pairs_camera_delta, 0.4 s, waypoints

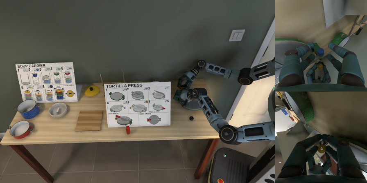R 319 -38 1435, -69 71 8, 68 62 39, 0, tips 19 -5 131, 19 8 131, -19 19 132, -19 -16 132. L 290 45 1355, -38 15 91, -81 -53 -25, 34, tips 18 25 131, 19 -25 131, -19 -25 131, -19 25 131. Base. Camera 1080, -4 -70 -71

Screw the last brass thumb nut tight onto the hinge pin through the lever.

R: position x=+0 y=+0 z=+0 thumb thumb_x=+0 thumb_y=+2 thumb_z=-1 index index_x=+0 index_y=-3 index_z=-1 middle middle_x=+0 middle_y=-8 middle_z=-2 ring ring_x=+0 ring_y=+7 ring_z=-2 | L: position x=-10 y=+9 z=+18 rotation rx=-0.1 ry=-0.3 rz=-0.4 grip=-1 index index_x=+0 index_y=+0 index_z=+0 middle middle_x=+0 middle_y=+0 middle_z=+0 ring ring_x=+0 ring_y=+0 ring_z=+0 | base forward=+0 left=+0 turn_left=+0.0
